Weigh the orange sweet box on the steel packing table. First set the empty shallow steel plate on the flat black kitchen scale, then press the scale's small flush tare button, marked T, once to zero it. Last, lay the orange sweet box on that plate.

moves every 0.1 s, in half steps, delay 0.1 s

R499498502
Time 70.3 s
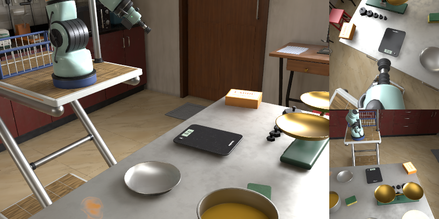C523 R483551536570571501499503400040e394456580

R498512490495500502500
R496532473486500504500
R497554455478498507500
R495572441475498509500
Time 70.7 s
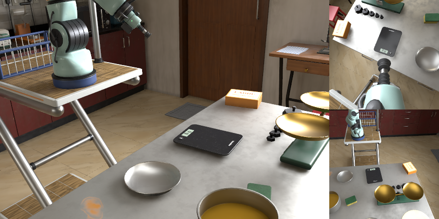C523 R482556532569572496499496400040e397455578

R495580434473496513500
R495582434472494514500
R495584436472494514500
R494584435474492515500
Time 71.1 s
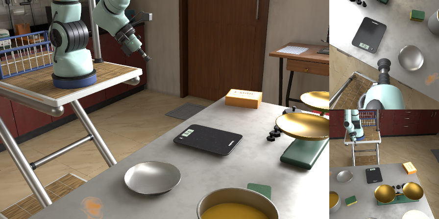C523 R482574517562577483504476403040e416457563

R494582435474490518500
R495582436474488518500
R496584439476488519500
R496584439478488520500
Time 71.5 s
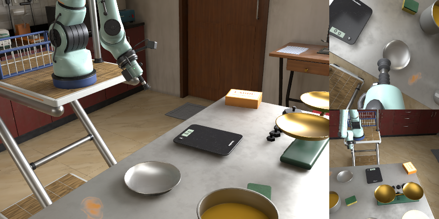C523 R481593503553580473515460410040e436465545

R495584441481488519500
R495584441484492517500
R495584441490498510500
R494584443495506504500
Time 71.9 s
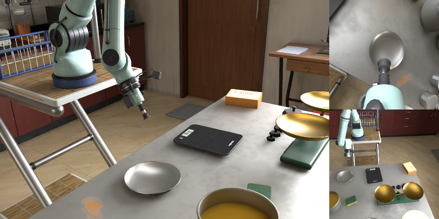C523 R480610491545583467527452416040e457480533

R495576450499510502500
R496564457500510500500
R496542473
R498516490
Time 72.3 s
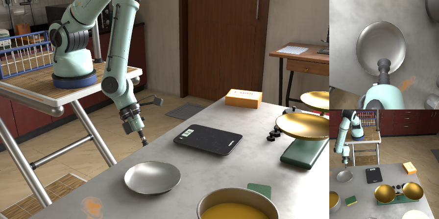C523 R479629478540584463523452416040e468497522

hold
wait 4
R498496504
R498494504
hold
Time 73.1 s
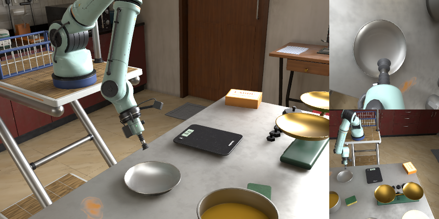C523 R479630478541583463522451416040e469499521

R499498502
hold
R500502500502500501500
R506514489507502508500
R510528478513504514500
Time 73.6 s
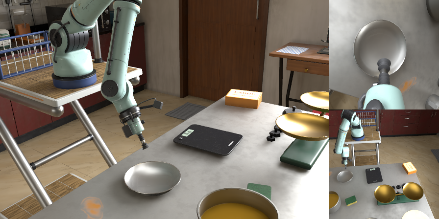C523 R480630478540584463523452415040e469499521

R510532478515502515500
R507532483516502517500
R505532487516502517500
R506532480510502515500
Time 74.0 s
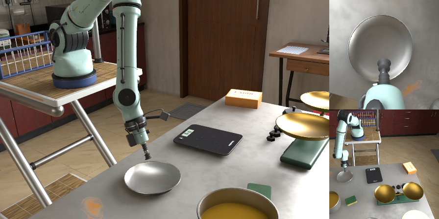C523 R482637473530591472526464410040e463503511

R507524483510502515500e354544379
R505518491515500515500e381552409
R505522498520498518500e412562431
R504530497522500518500e433574442
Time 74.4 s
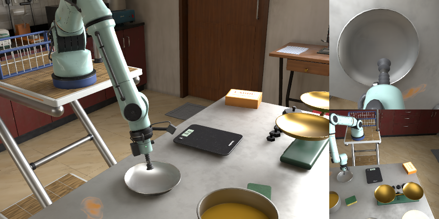C523 R483643470518596480528476407040e438511489

R503530499523500521500e456574454
R501526503521500520500e479560471
R500522504515500515460e495544484
R499522502508500506500e505530491
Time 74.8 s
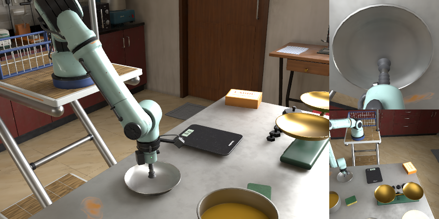C523 R484649469505600495530494405040e428526479

R499520502e506520497
Re504510497
hold
hold
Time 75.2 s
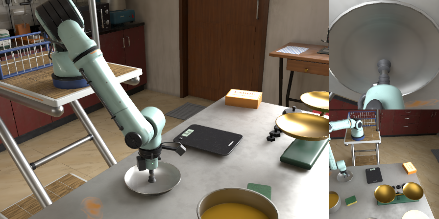C523 R483653469500600500530500405000e428530478

hold
hold
hold
R499482502
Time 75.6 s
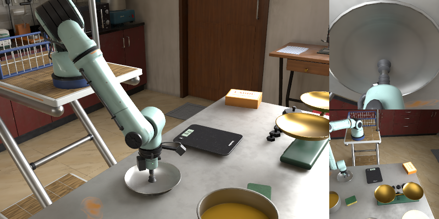C523 R483654469500600500530500405000e428530478

R501462503
R506442510500498500500
R516430520500494500500
R532432538500490500500
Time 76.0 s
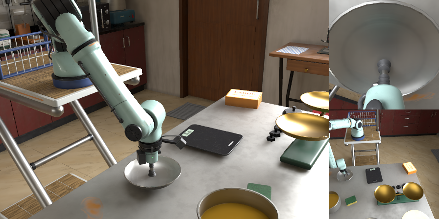C523 R484648469500600500530500405000e427525479

R548444555500484500500
R559466568500480500500
R565484573500478500500
R566494576500478500500
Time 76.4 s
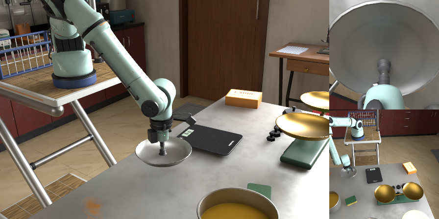C523 R494635480500600500541500409000e432517484

R566496576500478500500
R568496577500478500500
R566498576500480500500e567506531
R566498576500480500500
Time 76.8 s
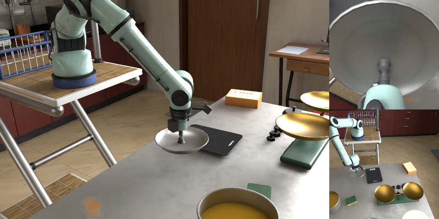C523 R509635497500600500556500417000e446518489

R566498576500480500500
R566498576500480500500
R566500576500480500500
R562508571500482500500
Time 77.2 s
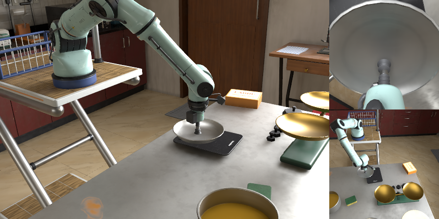C523 R523635513500600500568500427000e460520496

R555518563498484499500
R539528546499488497500
R523534528501494498500
R510522512
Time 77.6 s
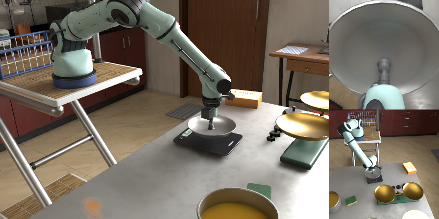C523 R535639526500600500576500436000e471527503

hold
R497498501
hold
hold
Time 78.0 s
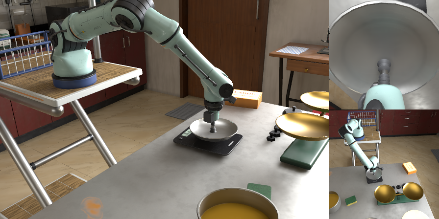C523 R537642528500600500577500436000e473530504

hold
hold
hold
R498498499
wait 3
R499512502
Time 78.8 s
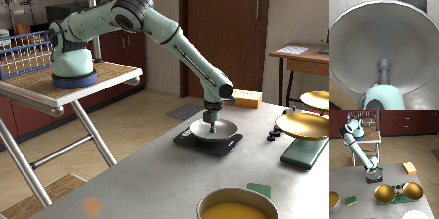C523 R536642528500600500577500436000e473530504

R501524503
R501524503
R499516502
R499512502
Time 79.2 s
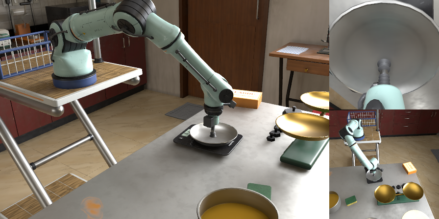C523 R537647528500600500577500436000e474533504

R499508502
hold
hold
R499502502500498500530
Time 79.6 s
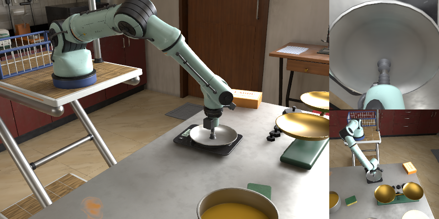C523 R537649528500600500577500436000e475534504

hold
hold
hold
hold
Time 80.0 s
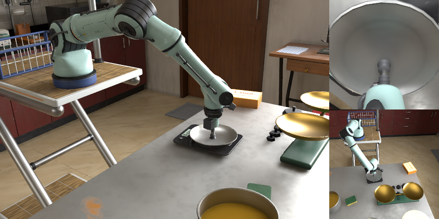C523 R537649528500600500577500437040e475535504

hold
hold
R499498502
hold
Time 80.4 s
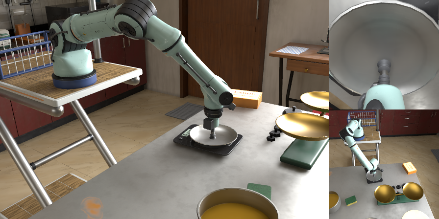C523 R537649528500600500577500437040e475535504

hold
R497484501
R495466502498500499500
R483450502498502492500
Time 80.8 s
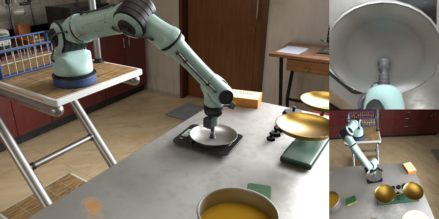C523 R536647528500600500577500437040e475534504

R467444503496502482500
R448446504494502474500e463404514
R437456507494500469500e470398534
R443472506495500475500e486420540
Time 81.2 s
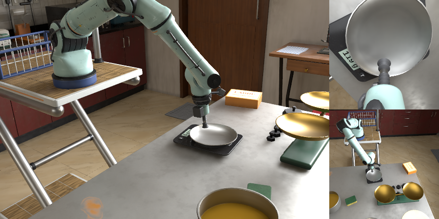C523 R528636529516599496575485436040e468518505

R457488504495502484500e502446544
R464494504496502486500e515456553
R463494505496502486500e524456570
R459496505497502489500e522466561
